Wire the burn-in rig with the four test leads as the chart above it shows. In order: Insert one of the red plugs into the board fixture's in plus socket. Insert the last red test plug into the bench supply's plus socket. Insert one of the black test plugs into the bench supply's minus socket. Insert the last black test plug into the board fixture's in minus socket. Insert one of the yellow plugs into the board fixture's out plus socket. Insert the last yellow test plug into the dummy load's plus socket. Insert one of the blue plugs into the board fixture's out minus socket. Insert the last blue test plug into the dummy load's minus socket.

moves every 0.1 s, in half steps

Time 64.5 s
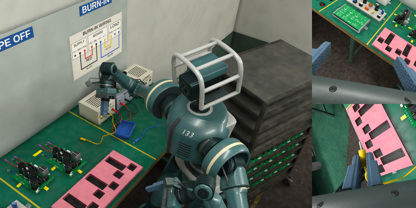C539 R458754538493577437445550567010e495767611 L504737412420559512516501599110e588761379

B480502421
B480502422
R499500498502500499500 B481502423
R500500500 B481502427
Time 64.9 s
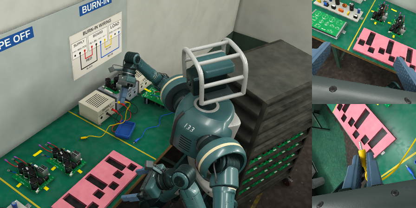C539 R476754565479577440462549578010e529767627 L492736431425559530538501592110e566761380

B483501432
B485501441
B487501449
B489501459
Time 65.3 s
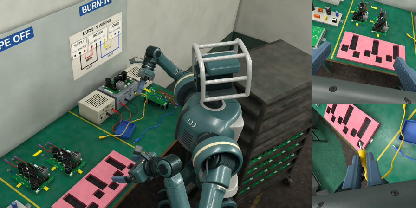C539 R495754582468578445477549584010e558766634 L485736448432559543554501584110e549761384

B493500471
B496500483
hold
hold
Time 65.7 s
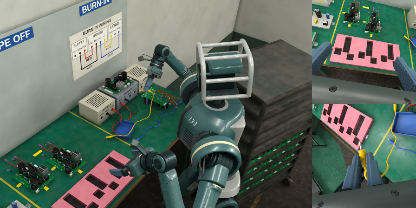C539 R501754587465578447482549585010e568766635 L484736454435559547559501581110e544761386

hold
hold
hold
hold
R489492506502504503500
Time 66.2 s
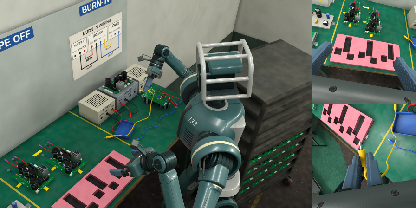C539 R501754587465578447482549585010e567766635 L484736454435559547559501581110e544761386

R475484514506510508500
R454470523509518515500
R437458533511526521500
R427452543514530525500
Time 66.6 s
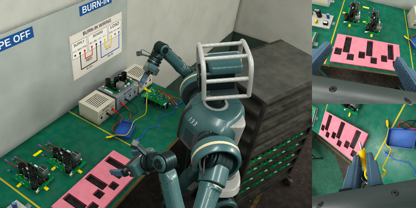C539 R493748592452577457488542590010e565761638 L484736454435559547559501581110e544761386

R424454556514532525500
R430470577516534521500
R440488599518536514500
R468522616517532499500
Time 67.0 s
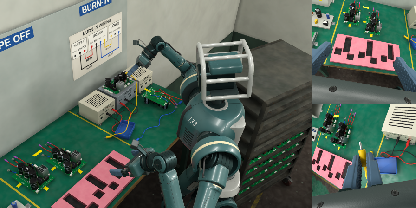C539 R479741605435572477503532595010e563755640 L484736454435559547559501581110e544761386

R496554619513524485500
R517576613512520476500e524520492
R527584603511518471500e528514494
R531590592508516468500
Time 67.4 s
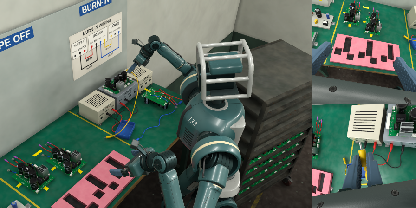C539 R479752629441581495522522595010e567759639 L484736454435559547559501581110e544761386

R532592584504516466500
R530598575502518466500
R529598564498518468500
R530598555496516468500
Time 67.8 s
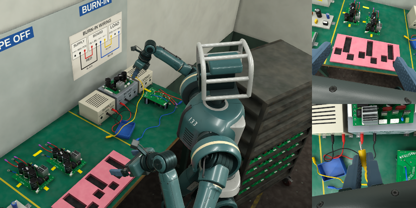C539 R486775648464593503539512591010e570760638 L484736454435559547559501581110e544761386

R531598550496516468500
R530598545496516468500e498482507
R527594542497516470500
R523586540499514476500
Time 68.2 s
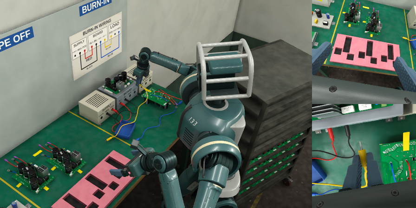C539 R492796658488599502552504585010e570757639 L484736454435559547559501581110e544761386

R518574537499510483500
R514564535498506491500
R508556534
R505546526502500499500
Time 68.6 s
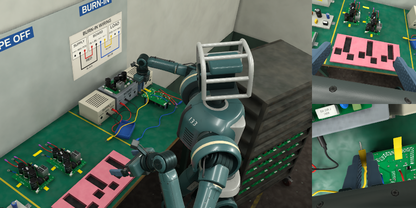C539 R495811665496600502556501583010e568757639 L484736454435559547559501581110e544761386

R503536520
R501520512
hold
hold
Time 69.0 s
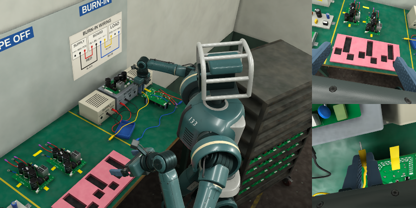C539 R495816668497600502556500583010e567757639 L484736454435559547559501581110e544761386

hold
hold
R494508505
R489514509
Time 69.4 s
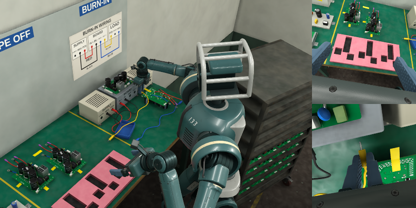C539 R495817668497600502556500583010e567757639 L484736454435559547559501581110e544761386

R486518511498500501500
R486516511e482492503
R485510509e482492503
R486504508501500502500
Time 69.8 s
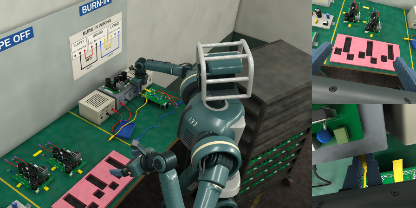C539 R491819670496600502556501583010e562756640 L484736454435559547559501581110e544762386

R489504506509500511500
R494506505516500523500
R494508505519500528500
R492508506518500527500
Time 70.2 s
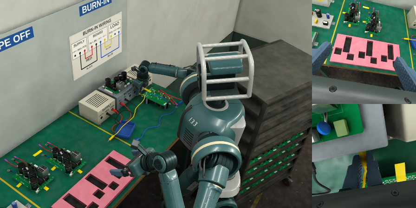C539 R491821671482598512556500583010e569760638 L484736454435559547559501581110e544761386

R487504510511500517500
R483502511
R478500514
R475500517
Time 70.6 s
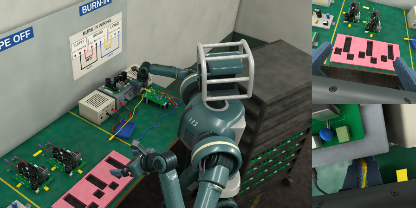C539 R489821672478597514556501583011e570761637 L485736453435559547559501581110e544761386

R478500517
R481500515504500505500
R492500509
R503500500
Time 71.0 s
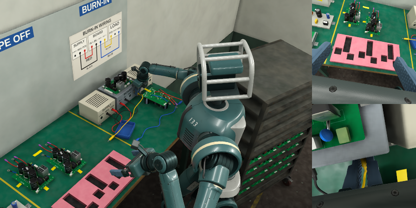C539 R489821672478597514556501583010e570761638 L484736454435559547559501581110e544762386

R503500498
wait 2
R502498499
hold
R500498500
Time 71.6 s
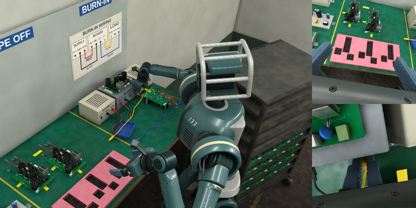C539 R489821672477596515556501583010e571762637 L484736454435559547559501581110e544761386

R498498501500500500518
hold
hold
hold
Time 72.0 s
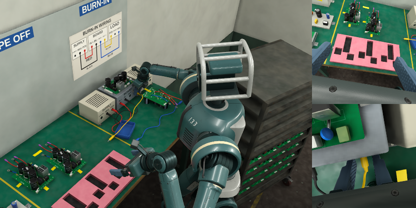C539 R489821673477596515556501583028e571762637 L484736454435559547559501581110e544761386

R502498499
R504484492498500501500
R507468480494500505500
R502448450489500509500
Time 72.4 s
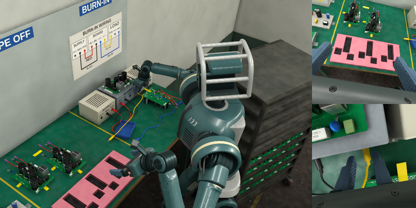C539 R490817669474596512556504583028e573762637 L484736454435559547559501581110e544761386

R490436422484496512503e525504493
R466452397484492512500e506502498
R445480386486490511500
R431496381489490511500
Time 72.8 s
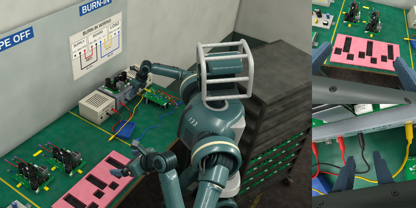C539 R481808648466594501551518584031e575763636 L484736454435559547559501581110e544762386

R430500380490488510503
R433500380493484508500
R436500380498478504500
R441502381503472500500
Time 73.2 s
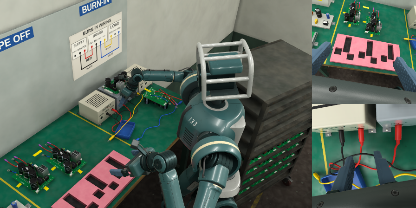C539 R467808622463593494538522590034e564762637 L484736454435559547559501581110e544761386

R449502385508466497503e419518484
R454502381513456490500e406538466
R458504383517448487500e397544451
R463504387519442483500
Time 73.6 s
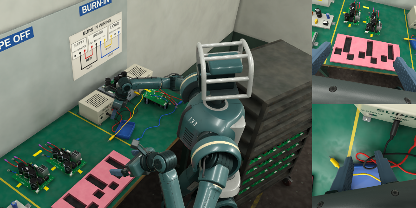C539 R458809597473596493507510599037e544768631 L484736454435559547559501581110e544761386

R474506394520440480503
R488514413520438477500
R503524435519436475500
R515532458516438472500
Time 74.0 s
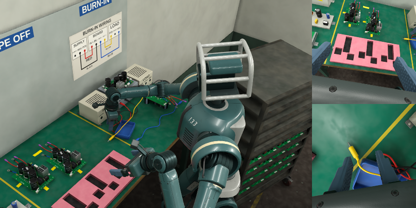C539 R456812581490599498468499595040e526772619 L484736454435559547559501581110e544761386

R521534471513444475500
R519526483508458481500
R513516490505474486500
R508508497502488493500
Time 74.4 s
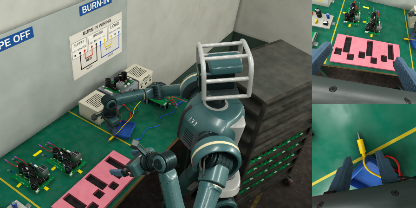C539 R460818577505600505439500579040e520772614 L484736454435559547559501581110e544761386

hold
hold
hold
Re504508495
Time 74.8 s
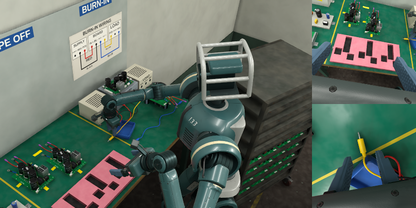C539 R460818577505600505438500579040e520773614 L484736454435559547559501581110e544761386

Re507524482
Re508536474
Re508538468
R499500498e509536465
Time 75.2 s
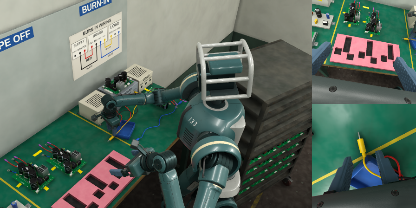C539 R460818577505600504438500579040e522779609 L484736454435559547559501581110e544762386

Re508528471
R500502500
hold
hold
R499506498500498500495
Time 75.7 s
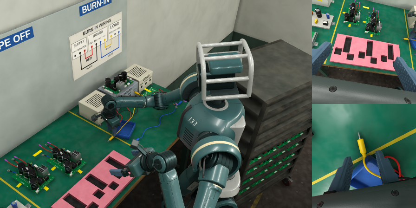C539 R460818577505600505438500579040e523782606 L484736454435559547559501581110e544761386

R498516497502496499487e498496504
R496530495500494497500e495490506
R496538495500494497495e495490509
R498538497502496499500e498496504
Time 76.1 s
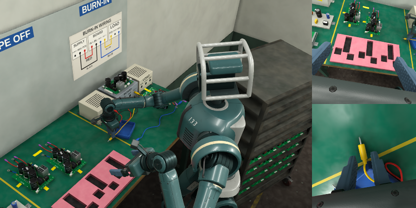C539 R459824576507600505435500576025e522781607 L484736454435559547559501581110e544761386

R500530500
hold
R500506500500500500475
hold
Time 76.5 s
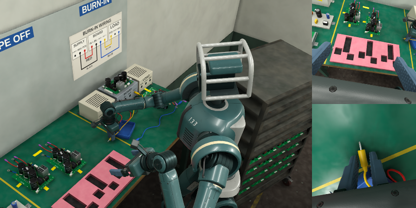C539 R459827576507600506435500576016e522781607 L484736454435559547559501581110e544761386

hold
hold
R500496500498502501500
R501486502495508504500
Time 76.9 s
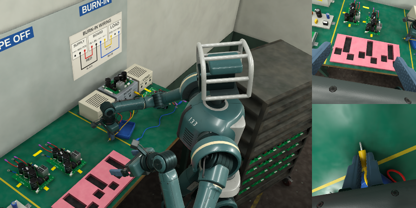C539 R459828576507600506435500576011e522781607 L484736454435559547559501581110e544761386

R500472507492518506500
R503446518486534511500
R506426531481550515500e532480551
R523422556483564511500e545458579
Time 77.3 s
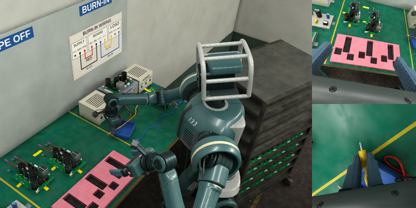C539 R460817580499600496455503589011e527780613 L484736454435559547559501581110e544761386

R539428581488574504500e559446586
R555446601495578496500e570436587
R564464610500572490500e576436575
R568472611501564492500e583444562
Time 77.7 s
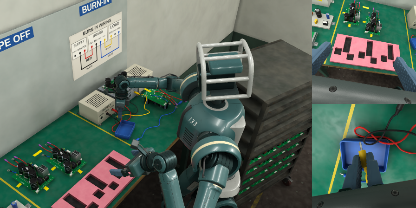C539 R470805600496600492507508599011e541767631 L484736454435559547559501581110e544761386

R572476606504556495500e589448550
R568482589504544499500e588460536
R562486574504530502500e582482518
R558490566504524505500e578510500
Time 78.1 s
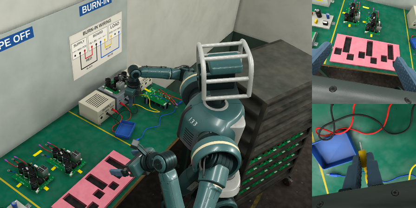C539 R485801619494600495539506592011e560759638 L484736454435559547559501581110e544761386

R567490570503520508500e585538482
R577492577503516510500e598548470
R589494583505512514500e609534464
R596494585505510516500e611532454
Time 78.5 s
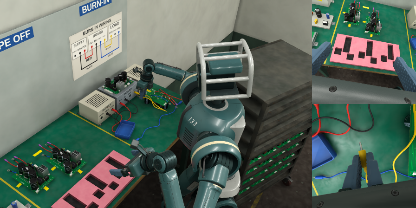C539 R500798634485599499550509586011e580766633 L484736454435559547559501581110e544761386

R596496588505506516500e600534446
R594498592504506515500e580530446
R569504599505506509500e545510470
R535512607504504499500
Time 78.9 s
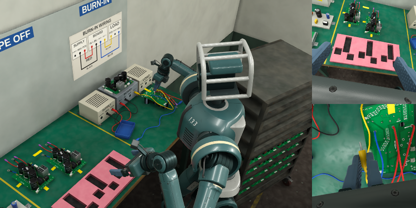C539 R518797653474597502553512584011e596771624 L484736454435559547559501581110e544761386

R497520608504504489500
R467524598505502484500
R454528584504502482500
R451536573504502482500
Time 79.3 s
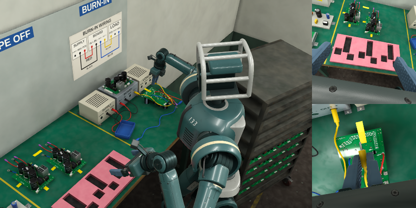C539 R513802674484599505555505583011e585763634 L484736454435559547559501581110e544761386

R460546556503502488500
R471554538502500493500
R481554522
R485546514
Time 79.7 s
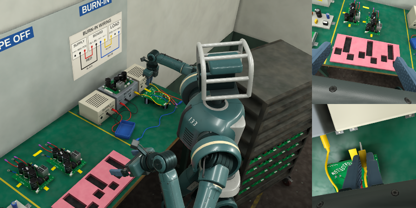C539 R506811683491599506556500583011e574758638 L484736454435559547559501581110e544761386

R490532507
hold
R500504500
hold
